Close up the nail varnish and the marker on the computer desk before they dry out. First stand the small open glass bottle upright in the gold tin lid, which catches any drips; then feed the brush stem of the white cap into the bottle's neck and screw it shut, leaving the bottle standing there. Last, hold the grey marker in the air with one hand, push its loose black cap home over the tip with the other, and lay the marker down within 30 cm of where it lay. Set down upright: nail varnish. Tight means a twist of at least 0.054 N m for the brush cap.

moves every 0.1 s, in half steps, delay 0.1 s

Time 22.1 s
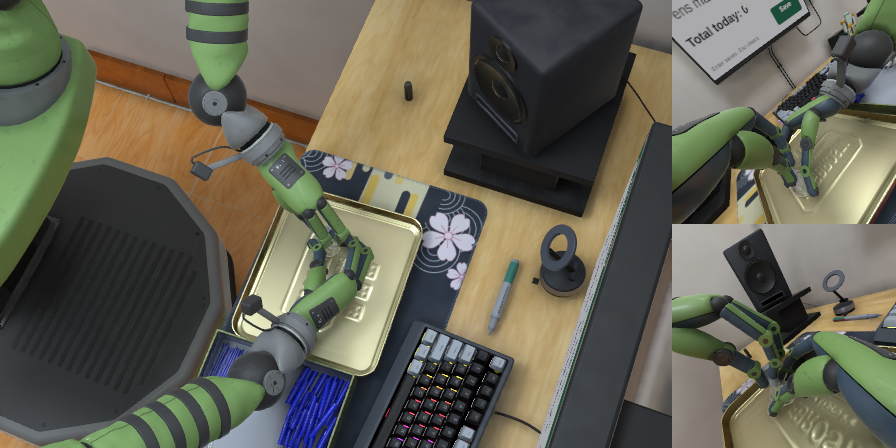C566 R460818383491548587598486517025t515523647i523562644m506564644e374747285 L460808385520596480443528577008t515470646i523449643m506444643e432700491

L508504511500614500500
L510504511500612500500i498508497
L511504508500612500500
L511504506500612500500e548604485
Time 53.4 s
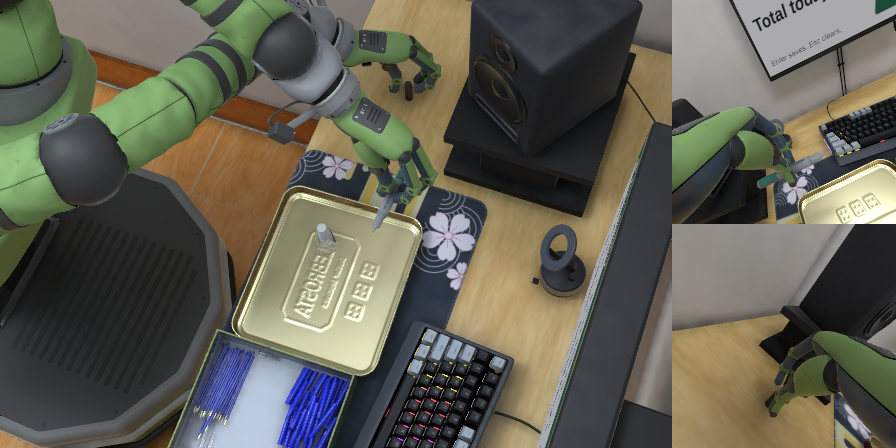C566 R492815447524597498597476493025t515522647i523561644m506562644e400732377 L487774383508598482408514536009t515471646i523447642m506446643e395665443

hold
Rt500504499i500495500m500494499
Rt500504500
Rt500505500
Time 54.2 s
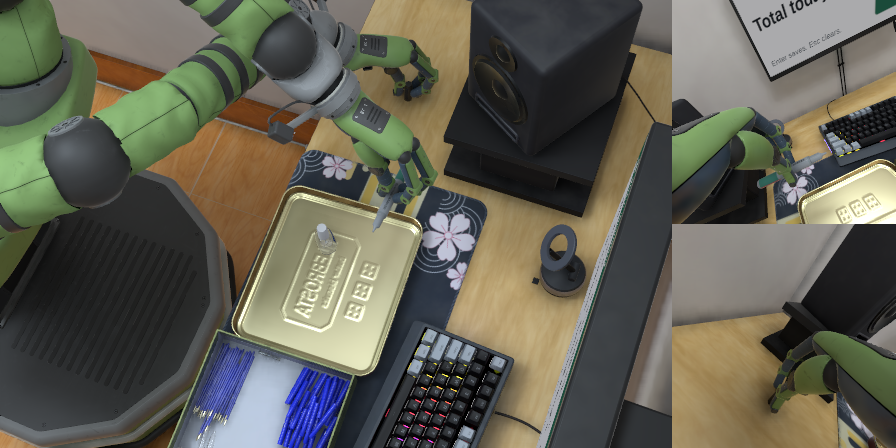C566 R492816447524597498597476493011t515528647i523554644m506554643e400732377 L487774383508598482408514536009t515471646i523447642m506446643e395665443

Rt500502500m500500499
Rt500507500i499496498m500499499
Rt500512500i499494497
Rt500508500i499495498
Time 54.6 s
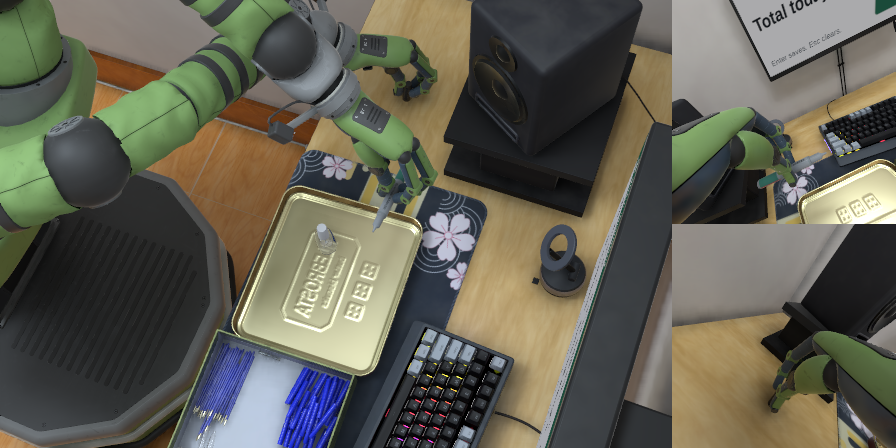C566 R492816447524597498597476493009t515529646i523553644m506553643e400732377 L487774383508598482408514536009t515471646i523447642m506446643e395665443

Rt501508500i499494498m500497499
hold
hold
Rm500496499
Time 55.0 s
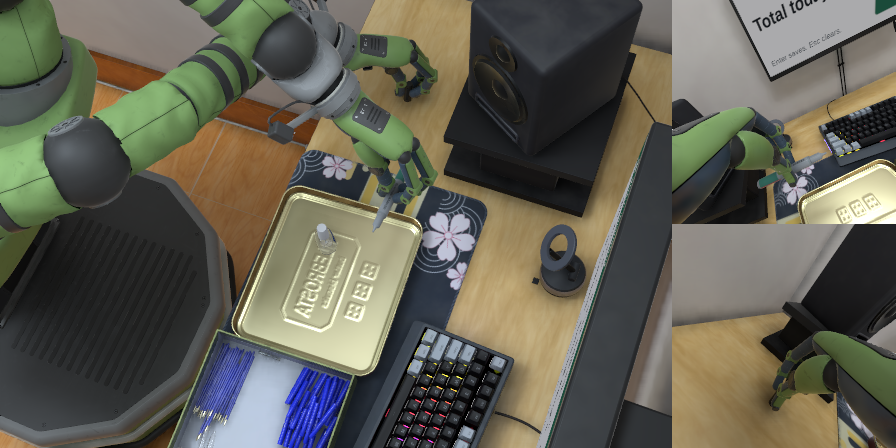C566 R492816447524597498597476493008t514530647i524552644m506553644e400732377 L487774383508598482408514536009t515471646i523447642m506446643e395665443

hold
R498496498t502508500
Rm500496498
Rt502509500
Ri498494497
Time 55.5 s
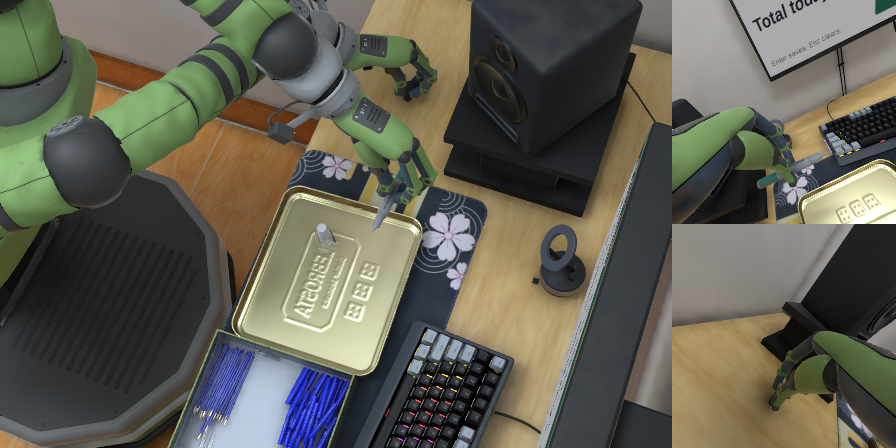C566 R492816447524597498597476493007t515530647i524552644m506552644e400732377 L487774383508598482408514536009t515471646i523447642m506446643e395665443

Ri498493497
Rt501510499
hold
R498484498t502512499i498492497
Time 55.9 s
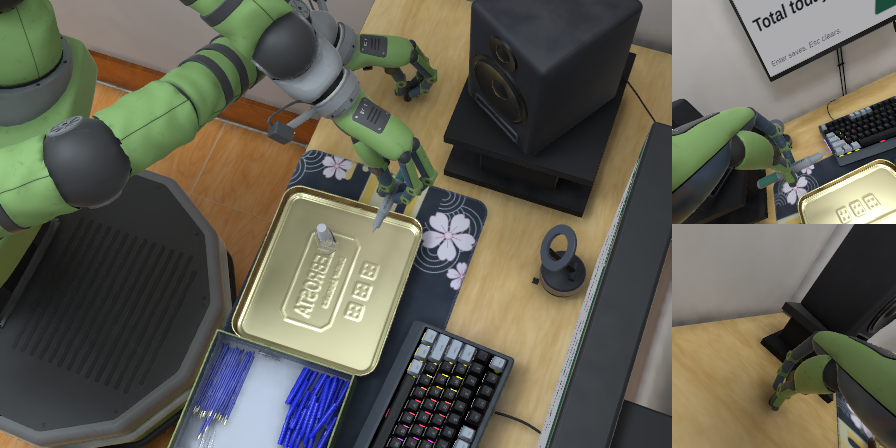C566 R492816447524597498597476493007t515530647i523552644m506552644e400732377 L487774383508598482408514536009t515471646i523447642m506446643e395665443

R498458498t502513500m500496498
R495428493506502497500i498491497
R489406483515506494500t502513499i498491496m500495497
R485402470530512487500t502513499i498490496
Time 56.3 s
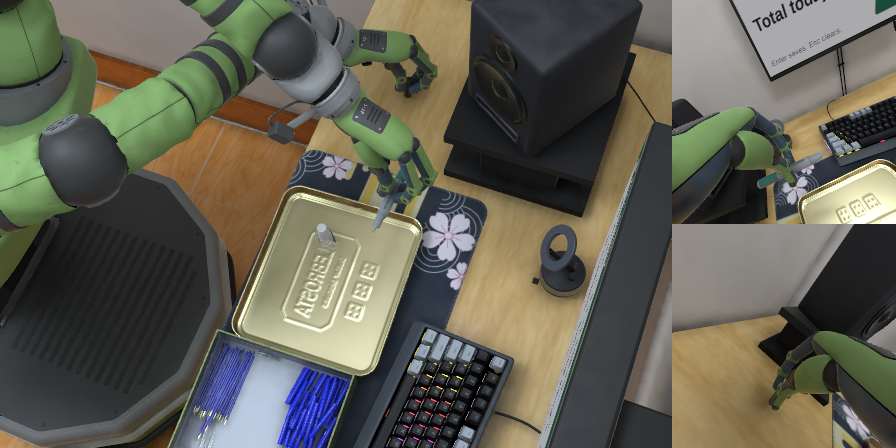C566 R492809447525597499597475492007t515531647i523552644m506552644e399726374 L487774383508598482408514536009t515471646i523447642m506446643e395665443

R479410455546520481500e493436398
R473428441557524475500e495452382
R467444430565526474500e493468370
R465456424567526472500e493490368
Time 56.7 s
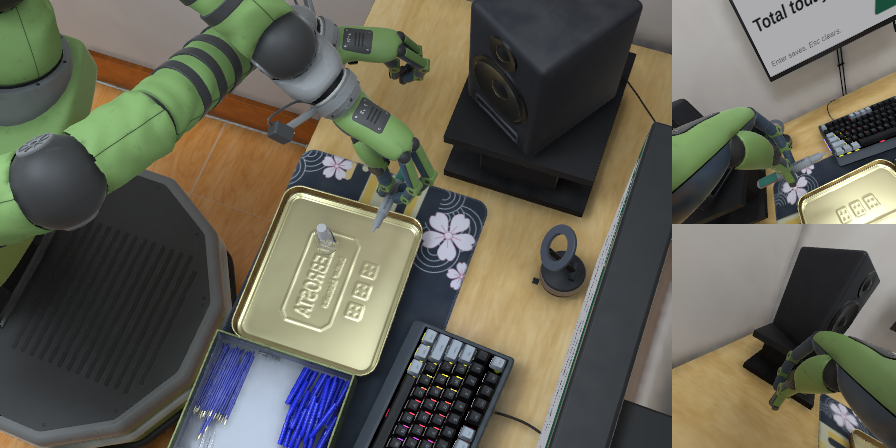C566 R490795440536591520592469475007t515530647i523552644m506552643e398717356 L487774383508598482408514536009t515471646i523447642m506446643e395665443

R462466421569528474500e493512370
R460474419569528474500 L499494504500504498500
R460478419569528472500 L500490514501510492500
R460480419569528472500 L504484530504518483500
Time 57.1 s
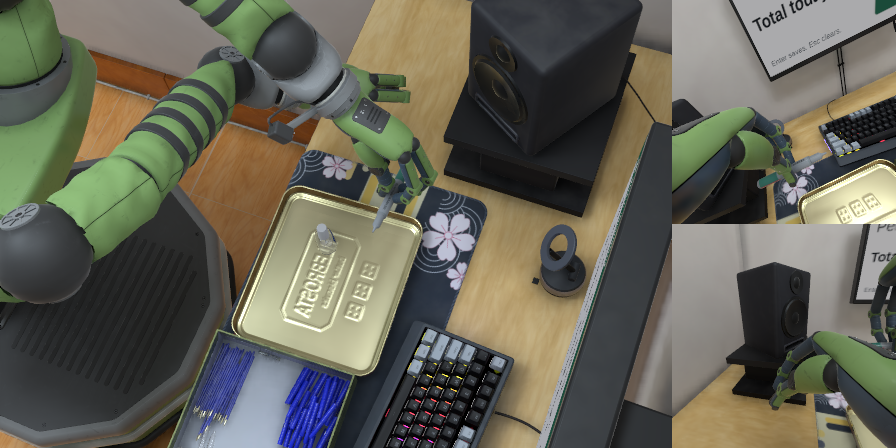C566 R485789429554572544581470449007t515530647i523552644m506552643e396719336 L487774384508598482408514537009t515471646i523447642m506446643e395664445

R462482421569528472500e491572398 L506480544504526475500
R462482421569528472500e490584406 L510476555506530471500
R462486423569528472500 L511474559506534469500i498508497m500506497
R462484423569528472500 L511474559506534469500
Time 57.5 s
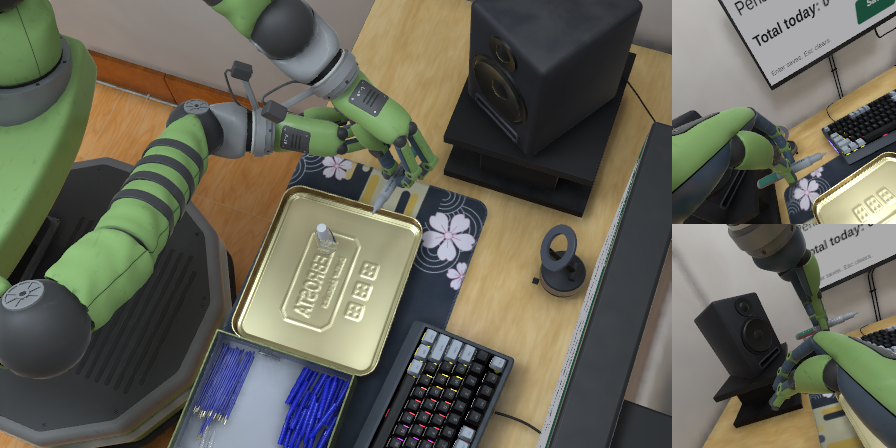C566 R480784417571542556567482428007t515530647i523552644m506552643e395731320 L489771391519597483417525550009t515471646i523447642m506446643e395663453

R463486425569528472500 L509474561506536469500
R465486424567528472500 L509474561506536469500
R465486426567528472500 L509474561506536469500
R469482426565528472500e482598460 L510476555504532471500
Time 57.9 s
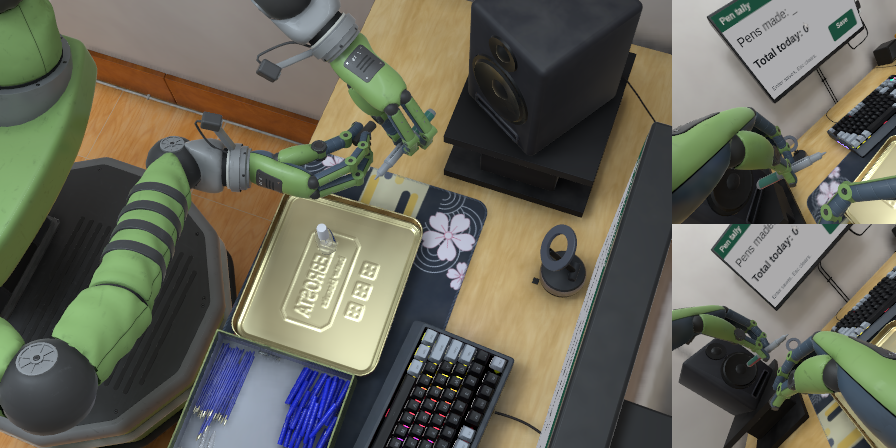C566 R474780404584509554554503416007t515530647i523552644m506552643e392745311 L492766400532593481434537566009t515471646i522447642m506446642e396662466

R472474423559526473500 L507480546502526475500
R487470437545520479500 L503486532502518484500
R509468466529512488500
R521474493
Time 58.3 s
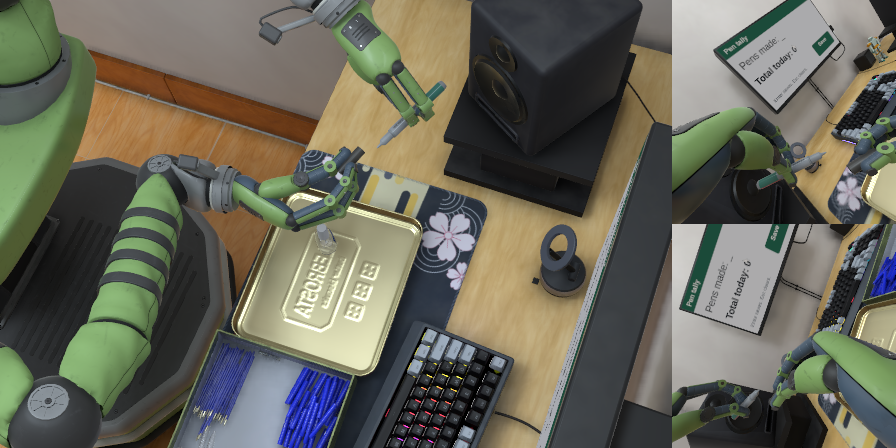C566 R471774392590482541544523413007t515530647i523552644m506552643e390756306 L494763407541588477450543575009t515471646i522447642m506446642e396662471

R519484505
R509492505
hold
hold
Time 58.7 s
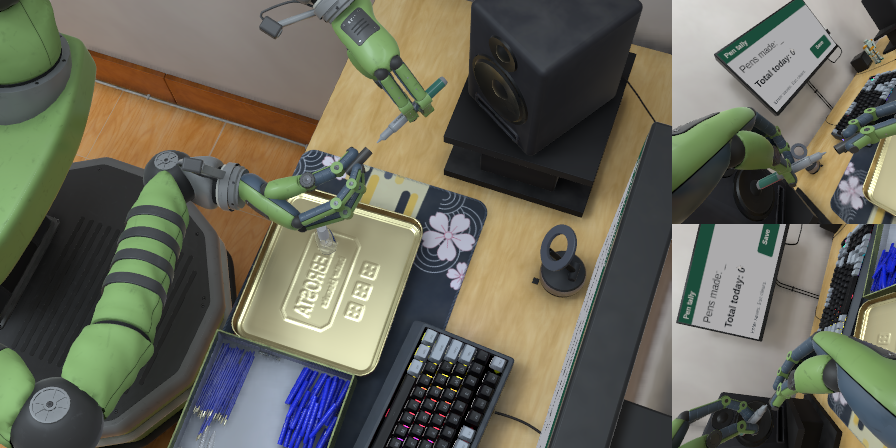C566 R474772392590480539543526414007t515530647i523552644m506552643e390756307 L494763408541588477451543575009t515471646i522447642m506446642e396662471

hold
R501496506504508497500t502518499i498489495
R504492512506516497500i498488495m499494498
R508490515506516499500t502519498
R510490515t502518498
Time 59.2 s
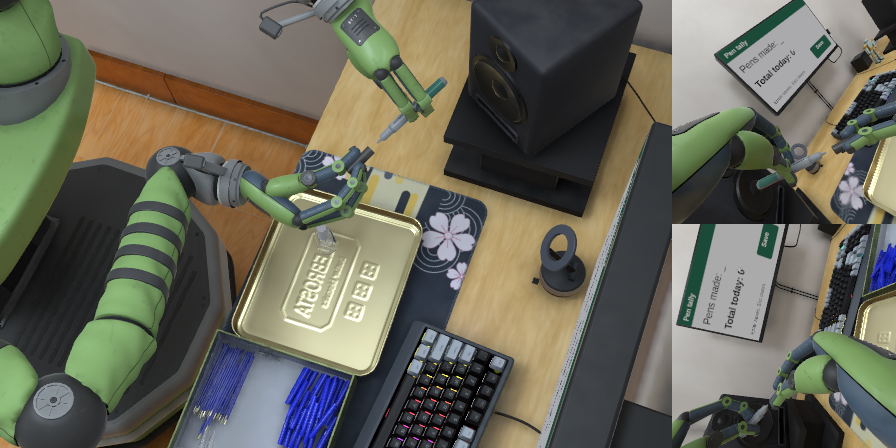C566 R475771393591478534539527412006t515532647i523552644m506552644e393757311 L494763408541588477451543575009t515471646i522447642m506446642e396662471

R514492512
R514492514
R516492514
R516492514
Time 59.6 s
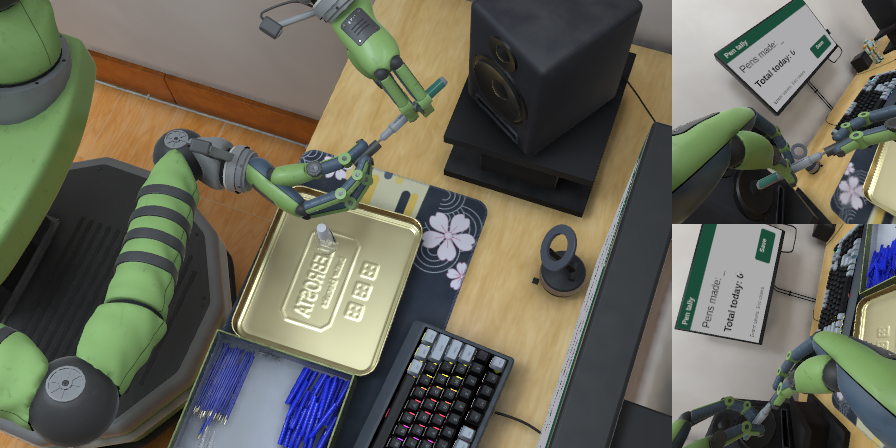C566 R478770395593478531536528411005t515532647i523552644m505552644e394757314 L494763408541588477451543575009t515471646i522447642m506446642e396662471

R516492512
R514492510
R507494509
R503496506
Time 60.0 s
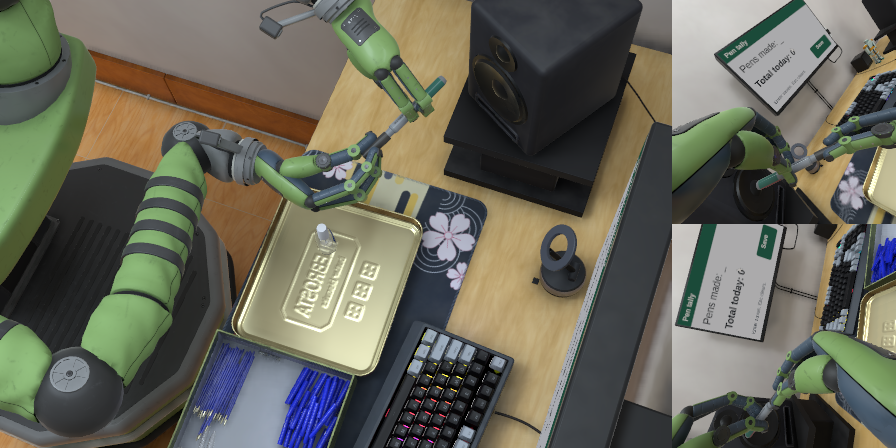C566 R481769397593478531536528411005t515532647i523552644m505552644e395757317 L494763408541588477451543575009t515471646i522447642m506447642e396662471

hold
hold
hold
Lt500493500i499504498m500503499
Lt501500500i500501500m500501500
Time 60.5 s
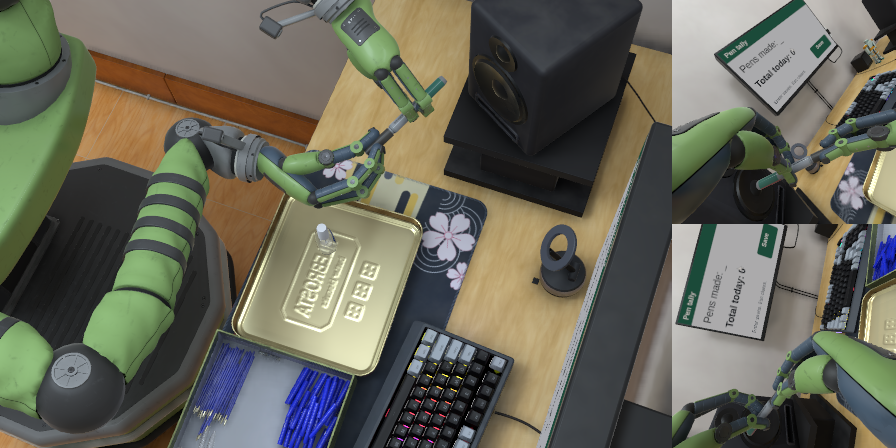C566 R481769397592478531537528411005t515532647i523552644m505552644e395757317 L494763408541588477451543575009t515471646i522447642m506446642e396662471

Lt500501500i500499500m500499500
Lt500501500i500498500m500498500
Lt500502500i500498500m500497500
Lt500503500i500497500m500497500
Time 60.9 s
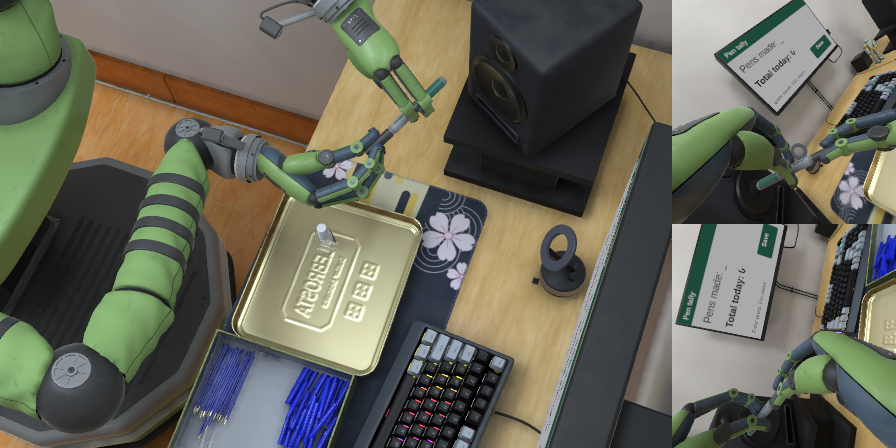C566 R481769397592478531537528411005t515532647i523552644m505552644e395757317 L494763408541588477451543575013t515473646i522445643m506444642e396662471

Lt500508500i500494500m500494500
Li500495501m500496501
Lt499505500m500497501
Li501498501
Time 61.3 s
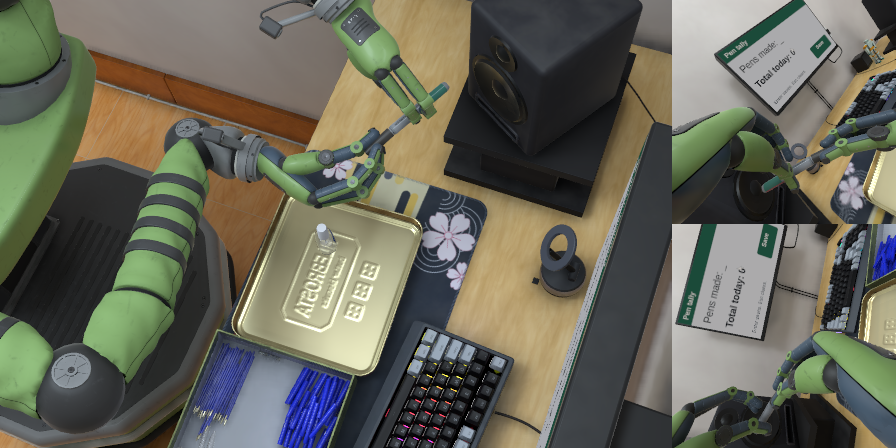C566 R481769397592478531537528411005t515532647i523552644m505552644e395757317 L494763408541588477451543575026t515480647i523439644m506439643e396662471

hold
Lm500499500
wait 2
L502502500497502507500
L504508499492504513500
Rm500493496 L506512501488506518500
L507514503487506520500
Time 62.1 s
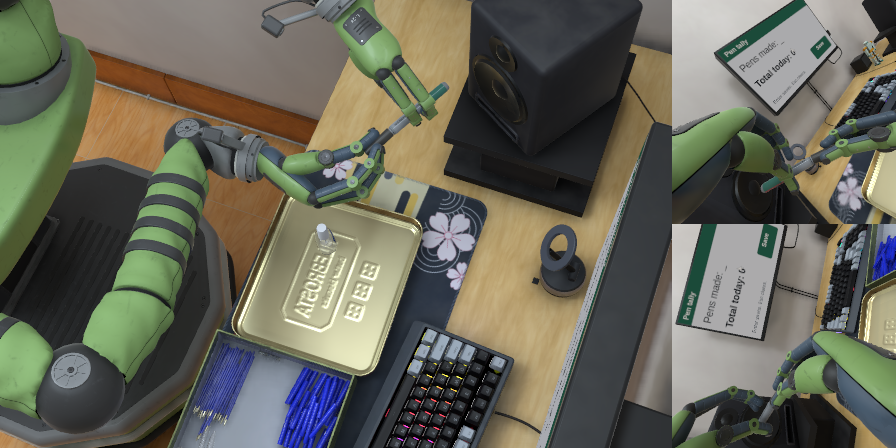C566 R481769397592478531537528411005t515532647i523552644m505552644e395757317 L495764408537589474450543575027t515480647i523438644m506438643e398663472

hold
hold
hold
L498498498498500500500t500497500i500503500m500502500
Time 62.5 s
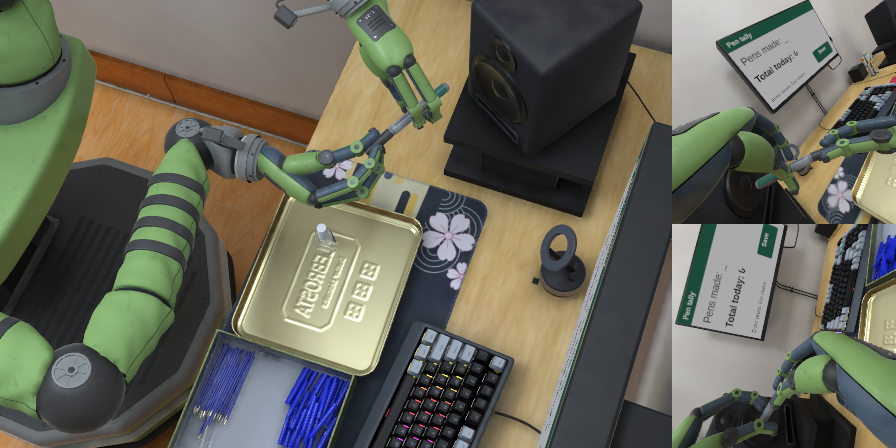C566 R481769397593478531537528411005t515532647i523552644m505552643e395757317 L495766408530590469448543574027t515480647i523438644m506438643e401664472

Lt500495500i500505500m500505500
Lt500495500i500505500
Lt500495500i500505500m500505500
Lt500495500i500505500m500505500
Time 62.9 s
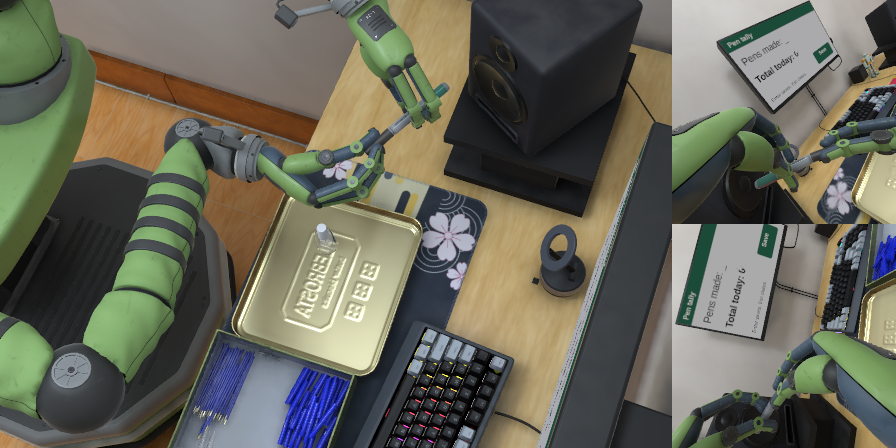C566 R481769397592478531537528411005t515532647i523552644m505552643e395757317 L495766408530590468448543574018t515476647i523443644m506442643e401664472

Lt500495500i500505500m500505500
Lt500501500i500501500m500501500
Lt501493500i499505498m500501499
Lt501483499i498509495m500504497
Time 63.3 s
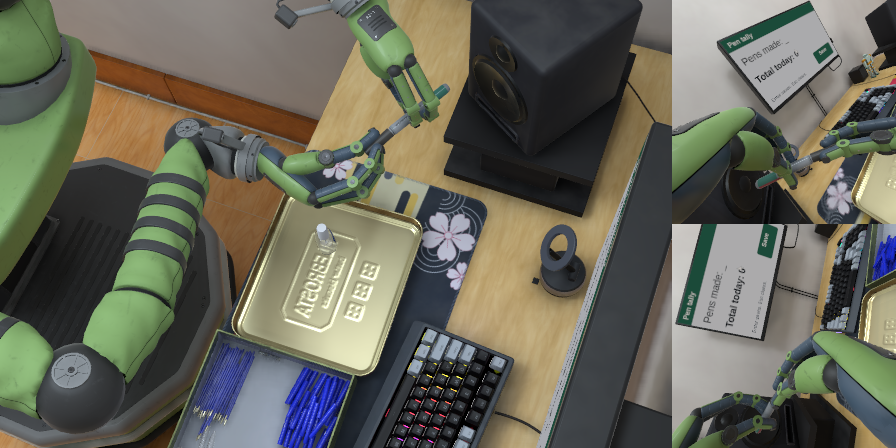C566 R481769397592478531537528411005t515532647i523552644m505552643e395757317 L495766408530590468448543574014t515474646i524446644m506446644e401664472

Lt502476498i497513494m500506497
hold
L494494499505498493500t502478498i497515494m499509496
L492492499510496486500
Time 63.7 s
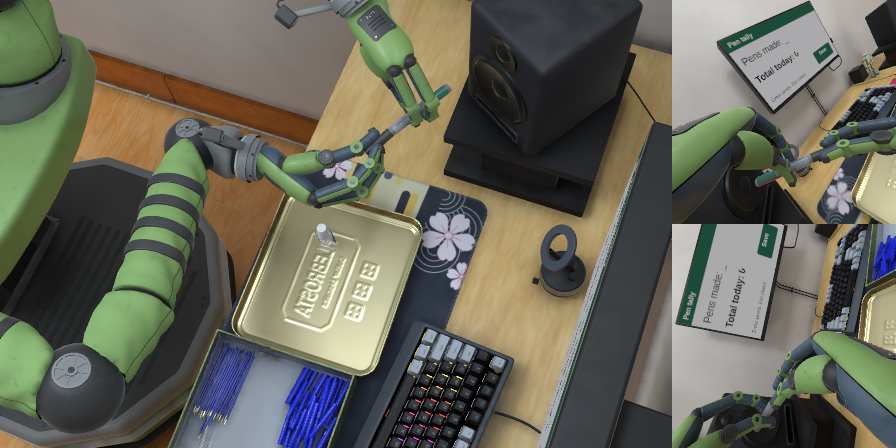C566 R481769397592478531537528411005t515532647i523552644m505552643e395757317 L495766408530590468448543574009t514470646i523446644m506445644e401664472

L490488498513496482500
L492488497513494480500
L492492497510496486500
hold
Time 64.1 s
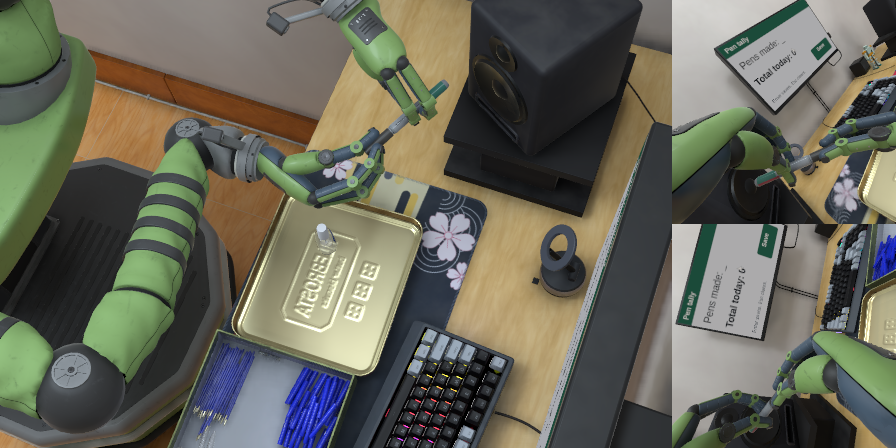C566 R481769397592478531537528411005t515532647i523552644m505552643e395757317 L495764408539588475450543575009t514470646i523447644m506445644e397662471

hold
hold
hold
R502496502
R505494505
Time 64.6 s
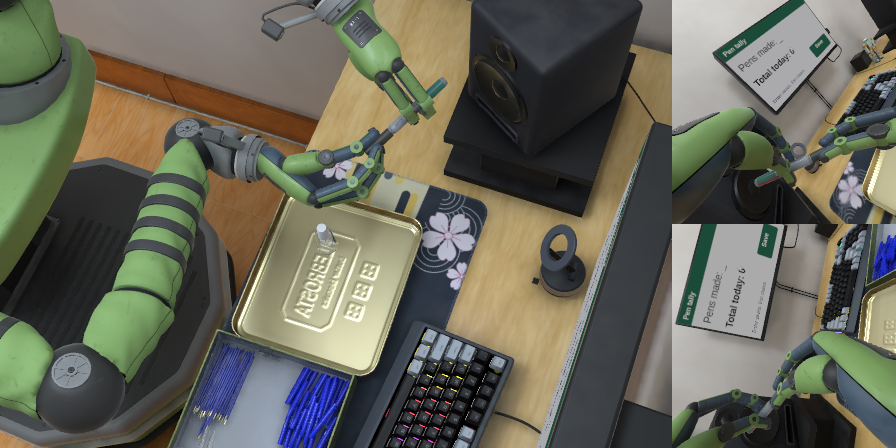C566 R481769397592478531537528411005t515532647i523552644m505552643e395757317 L495764408541588477450543576009t514470646i523447644m506445644e397662471

R509494509
R509494509
R509494509
R509494509
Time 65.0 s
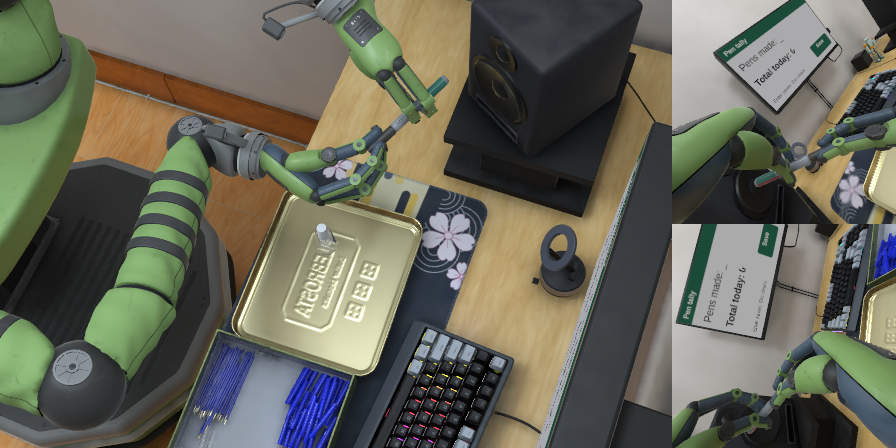C566 R482769398593478531536528411005t515532647i523552644m505552643e396757318 L495764408541588477450543575009t513470646i523447644m505445644e397662471

R509494509
R509494507
hold
R505494505 L491500493500502500500
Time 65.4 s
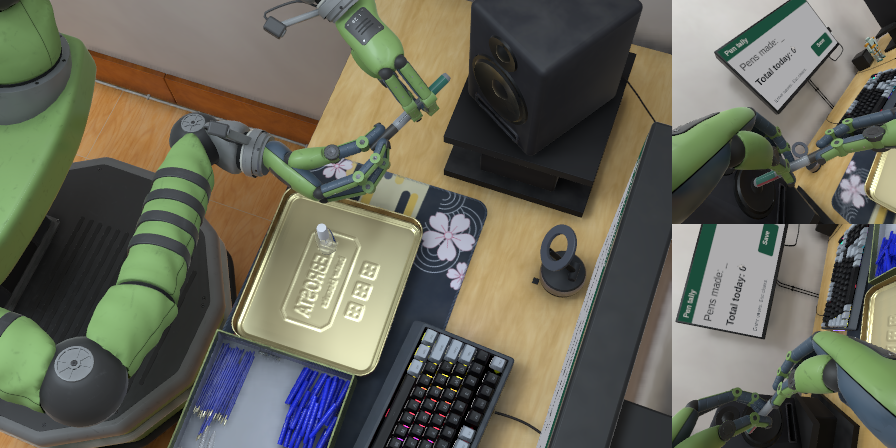C566 R483768399593478531536528411005t515533647i523552644m505552643e396757319 L496764409542588477450543575009t513470646i523446644m505445644e397662471

hold
hold
R498496500 Lt505479498
R493498495
R489500492
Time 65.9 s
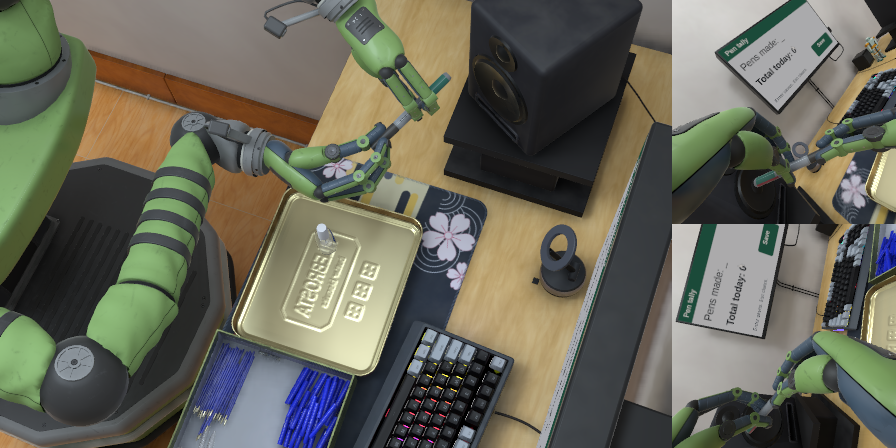C566 R483768399593478531536528411005t515533647i523552644m505553643e396757319 L496764409542588477450543575009t514470646i523446644m505445644e397662471

R486502490
hold
R493500495
hold
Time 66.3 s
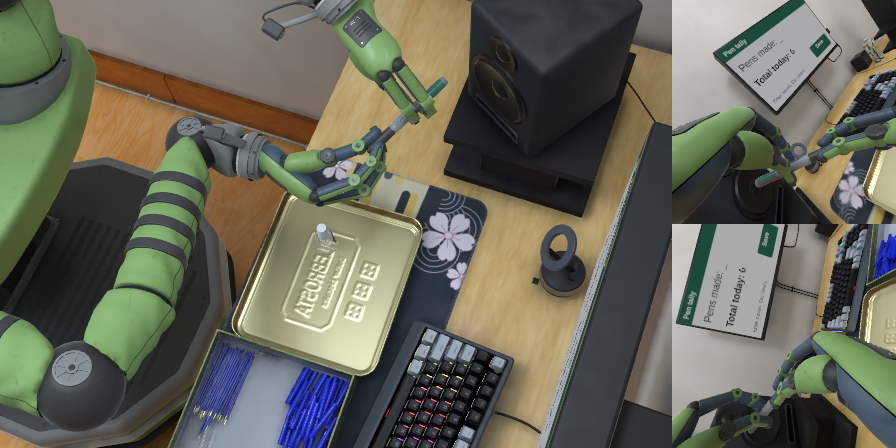C566 R481769398592478531537528411005t515533647i523552644m505553643e395757317 L495764408541588477451543576009t515470646i523446644m506445644e397662471

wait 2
Rt502512499i498491496m500495498
Rt501504500i499497499m500498500
Rt500499500i500501500m500501500
Rt500499500i500501500
Rt500499500i500501499m500502499
Rt500498500i500502499m500503499 Lt502479498i497516493
Rt500494501i500506500m500506500
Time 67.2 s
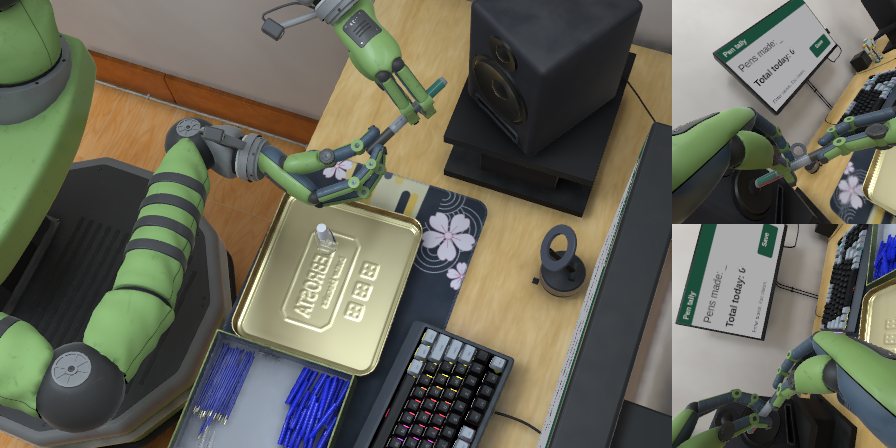C566 R481769398592478531537528411011t515529647i524555644m505555643e395757317 L495764408541588477451543576009t515470646i523447644m506445644e397662471

Rt500487500i499512500m500512500
Rt500490500i499509500m501509500
Ri500504500m501504500
hold
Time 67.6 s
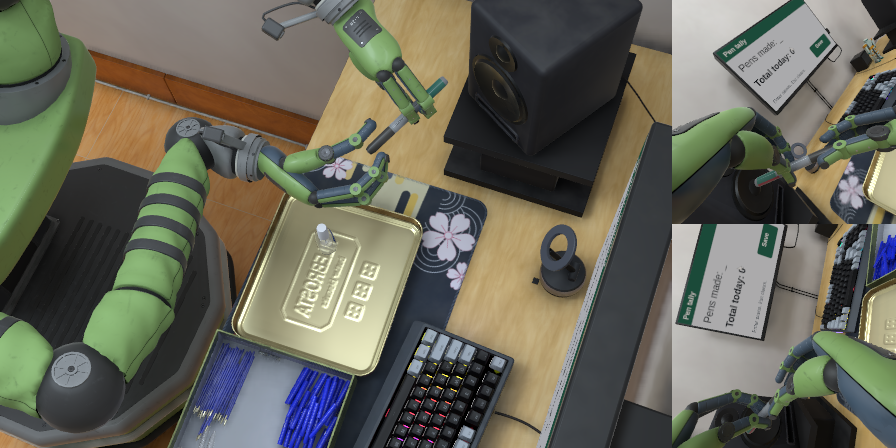C566 R481769398592478531537528411032t515518647i523565644m506565643e395757317 L495764408541588477451543576009t514470646i523447644m506445644e397662471

Rt500499500
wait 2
R475506481
R450512463t500496500i500503500m500503500
R422518435488492504500t500491499i500509500m500508500
R405514415475482508500t500486498i500514500m500514500 L499498494500498500500
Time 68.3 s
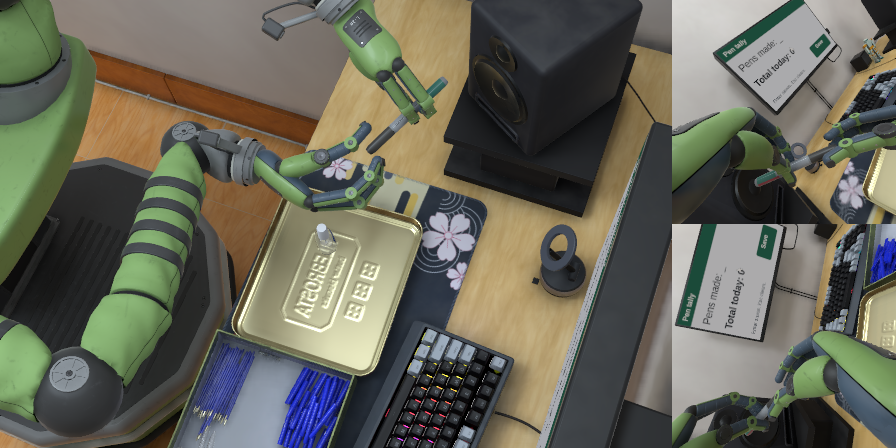C566 R477770394592479531537528411036t515515647i523566644m506566643e393757312 L495764408541588477451543576009t514470646i523447644m506445644e397662471

R398506400459472512500t500484498i500516500m500516500e408416356 L508506471501492508500
R397494394450464516500m500511500e381380350 L518516443505482518500
R403484393446462518500e357356355 L532542412506470529500
R408478394444460520500e336348375 L539564393510460539500
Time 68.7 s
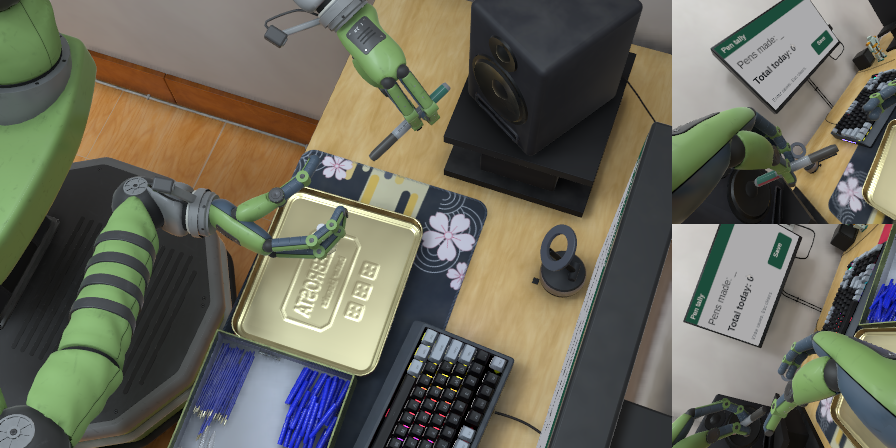C566 R461772380587493548549511413069t515499645i523583644m506583644e376740288 L497766403537591480444539573009t514470646i523447644m506445644e400664465

R410478398444462520500e324342401 L539590395510456543500
R413478402446462518500e308354415 L536608404511454545500
R423480414452466517500e322374443 L534626418511452545500
R435482429460470514500e346394470 L532638429511452545500
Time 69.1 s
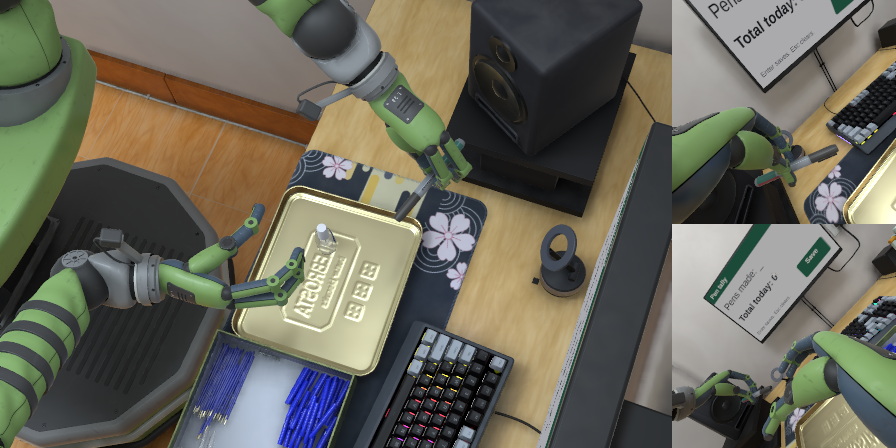C566 R446770364575520564566492425071t515498645i523584644m506584644e347716273 L502781387517598492421518558009t514470646i523447644m506445644e411675446

R455488454471480510500e398424491 L526652444508456541500
Re445456500 L520658459507464533500
L510642474503476522500
L506614489
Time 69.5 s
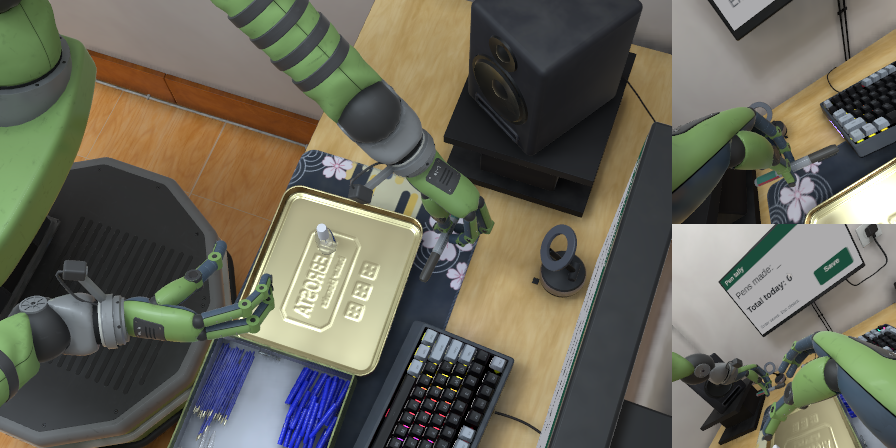C566 R439769356566534567574486435071t515498645i523584644m506584644e334706272 L505806378495600499408496538009t514470646i523447644m506445644e424693432

R498496500 L502576498
L498546502
L498524502
L498510500
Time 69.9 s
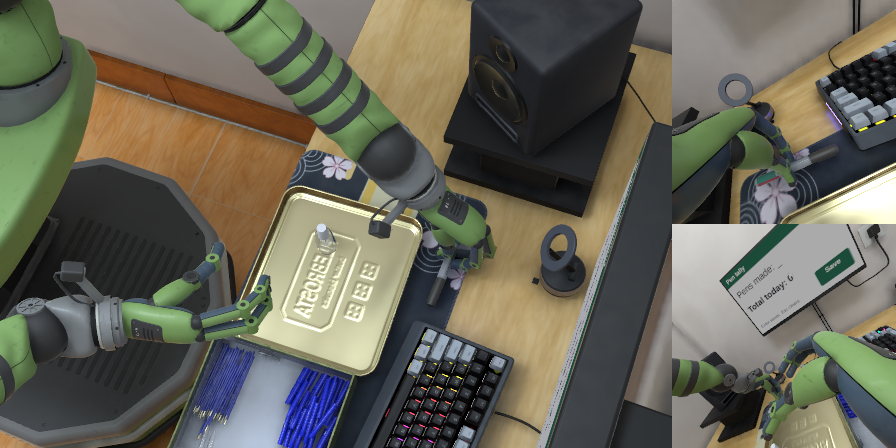C566 R438769356566534567574485435071t515498645i523584644m506584644e333706272 L506819377492600499407493535009t514470646i523447644m506445644e426699428

hold
hold
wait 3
R501500504
hold
